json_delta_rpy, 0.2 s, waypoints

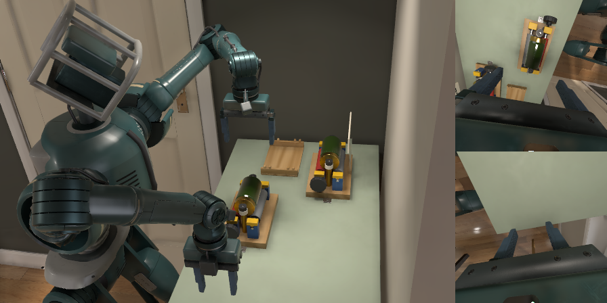R 363 -201 140, 0 -1 -100, 100 3 0, 58. L 359 200 269, 0 0 -100, -100 0 0, 110. Base. Camera 635 -919 957, -25 81 -53, 97 23 -9

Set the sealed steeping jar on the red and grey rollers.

{"done": true}
